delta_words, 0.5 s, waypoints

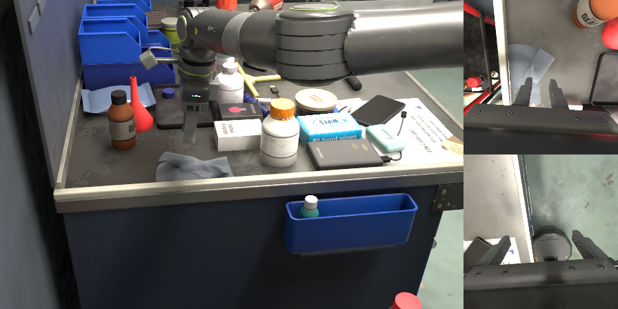R 548 503 1228, 0 100 0, 99 0 15, 110. L -70 521 872, -12 99 0, -11 -1 99, 30. Camera 1496, 1 55 84, 100 -3 0

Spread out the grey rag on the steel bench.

R right 0 tipaway 0 L left 36 down 52 near 23 tipaway 4 cw 6 close 7
